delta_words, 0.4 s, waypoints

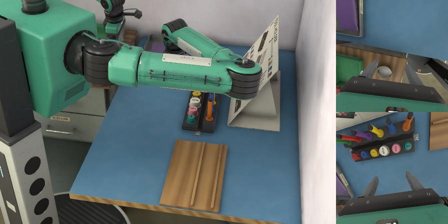R 29 997 1515, 2 99 13, -19 13 -97, 79. L -197 976 1724, 3 99 14, -20 14 -97, 79. Base. Camera 1158, 0 60 80, 100 0 0

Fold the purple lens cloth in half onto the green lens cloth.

done
